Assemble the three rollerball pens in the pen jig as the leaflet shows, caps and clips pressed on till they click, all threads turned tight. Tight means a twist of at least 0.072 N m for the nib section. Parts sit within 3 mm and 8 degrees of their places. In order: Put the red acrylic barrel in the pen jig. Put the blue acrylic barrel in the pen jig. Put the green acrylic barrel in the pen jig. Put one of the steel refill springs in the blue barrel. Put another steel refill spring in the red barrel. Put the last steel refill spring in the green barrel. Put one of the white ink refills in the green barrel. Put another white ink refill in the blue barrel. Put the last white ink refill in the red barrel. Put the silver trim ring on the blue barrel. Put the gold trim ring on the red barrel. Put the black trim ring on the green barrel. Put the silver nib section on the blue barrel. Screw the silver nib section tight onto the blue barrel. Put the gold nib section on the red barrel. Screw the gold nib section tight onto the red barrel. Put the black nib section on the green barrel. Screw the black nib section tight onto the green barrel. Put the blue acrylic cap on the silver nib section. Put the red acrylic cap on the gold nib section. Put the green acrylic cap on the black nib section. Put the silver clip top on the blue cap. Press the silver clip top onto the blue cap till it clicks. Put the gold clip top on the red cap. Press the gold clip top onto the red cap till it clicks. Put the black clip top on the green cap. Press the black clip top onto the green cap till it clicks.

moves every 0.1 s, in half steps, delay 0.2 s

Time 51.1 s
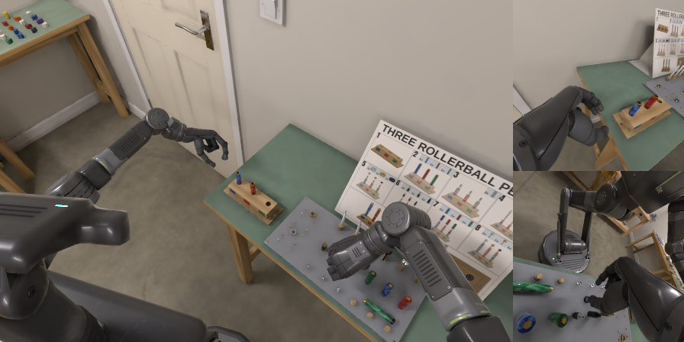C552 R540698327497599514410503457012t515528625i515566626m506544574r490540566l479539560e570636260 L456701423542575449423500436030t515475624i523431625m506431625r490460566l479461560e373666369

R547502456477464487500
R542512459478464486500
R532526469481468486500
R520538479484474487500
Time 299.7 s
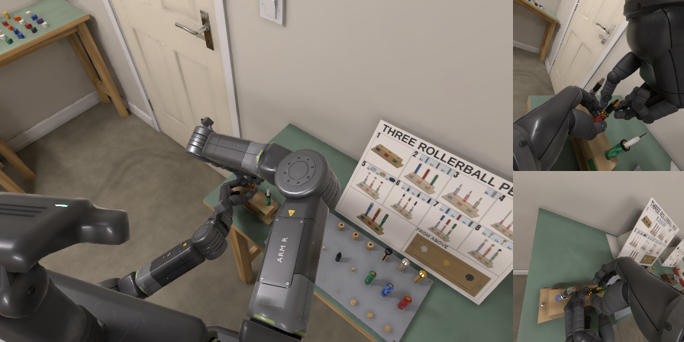C552 R483691395500600499595500532018t515530624i524563625m506563625r490541562l478539557e514617338 L482700395580531552555500416009t515465624i524441625m506440625r490457556l478458551e391711317

R499498496500384500500r500500502
R501498497500384500500r500500502
R501500497498384501500l500500501e576512445
R502500499499396503500r500499501
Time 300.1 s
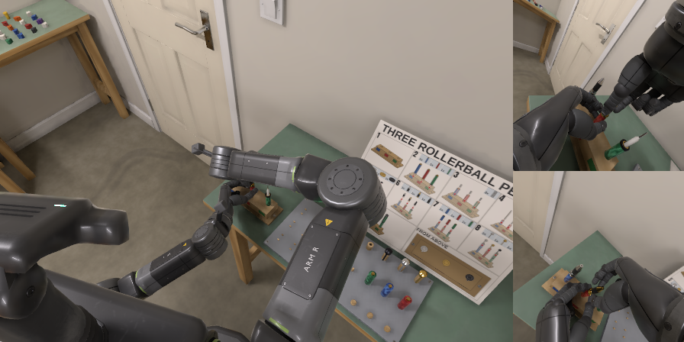C552 R483690395500600500545500589018t515530625i524563625m506563625r490541564l479539559e531614328 L482700394580531552555500416009t515465624i524441625m506440625r490457556l478458551e391711317

R502498499499412503500r500499501e538502467
R500498500499424503500
R498498501501428502500
R498500501501430502500e518550495
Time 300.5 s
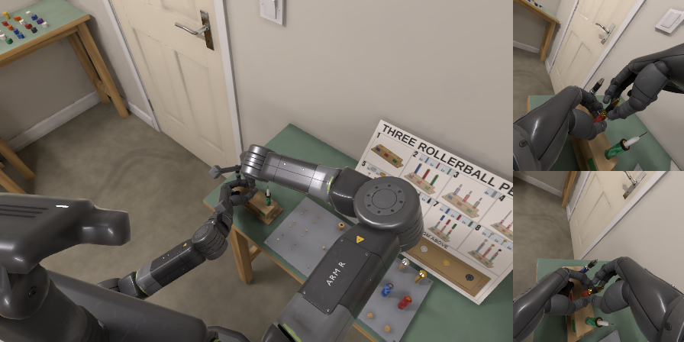C552 R483690394501600499476501597018t515530625i524563625m506563625r490540566l478539560e543616320 L483700394579531552555500416009t515465624i524441625m506440625r490457556l478458551e391711317

R500498500501432502500e518574498
R500500500500428500500
R501498497500420500500
R499498498500412500500
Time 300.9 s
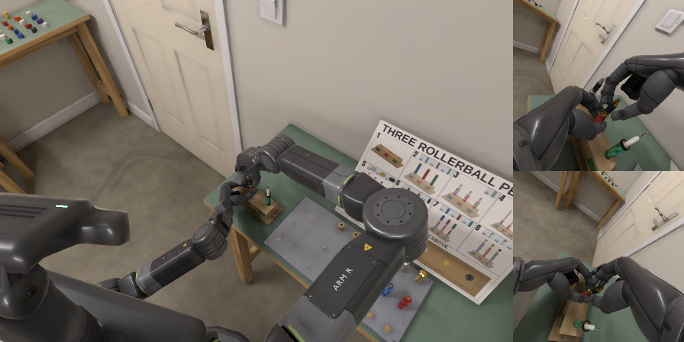C552 R483691395500600499435500576018t515530625i524563625m506563625r490540566l478539560e546623318 L482700394580531552555500416009t515465624i524441625m506440625r490457556l478458551e391711317

R497498499500404500500 Lt501489497
R497498499500394500500
R496500498500384500500
R496498498500382500500e384506575
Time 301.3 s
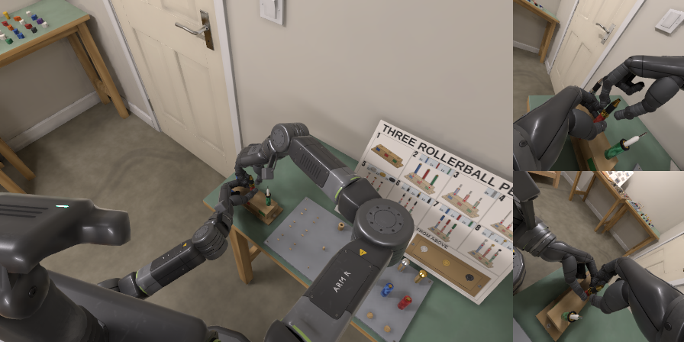C552 R483690395500600499405500530018t515530625i524563625m506563625r490540566l478539560e542635323 L483700394579531552555500416009t515465624i524441625m506440625r490457556l478458551e391711317

R496498498500384500500
R497498499502390499500
R499498498501408497500
R499496498501446497500
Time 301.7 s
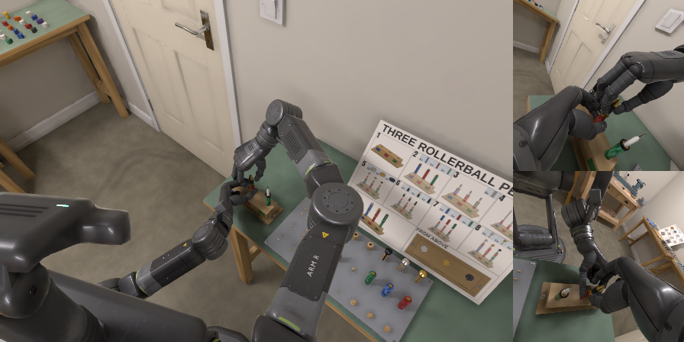C552 R483691395499600499410499456018t515530625i524563625m506563625r490540566l478539560e522638336 L482700394579531552555500416009t515465625i524442625m506440625r490457556l478458551e391711317

hold
hold
R501498497501498497500
hold
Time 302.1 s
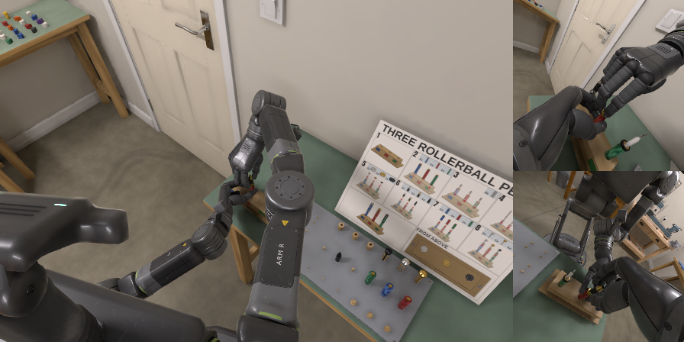C552 R482691395499600499435499424018t515530625i524563625m506563625r490540566l478539560e505638342 L482700395580531552555500416010t515465625i524441625m506440625r490457556l478458551e391711317

R499498498
hold
hold
R501496497500504500500t500502500m501499500
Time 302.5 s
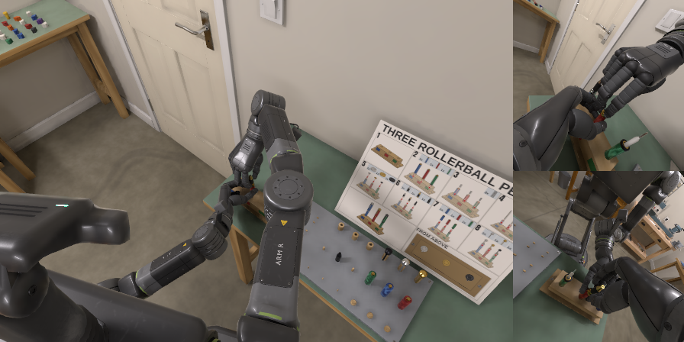C552 R483691395500600499436499423018t515530625i524563625m506563625r490540566l478539560e504638342 L482700395580531552555500416009t515465625i524442625m506440625r490457556l478458551e391711317

R498496497500506500500t500506500i500496500m501496500
R499498498500508500500m500495500
R498498497502508499500t500505500m500495500
R501498497500510500500t500500499i500496500m500495500
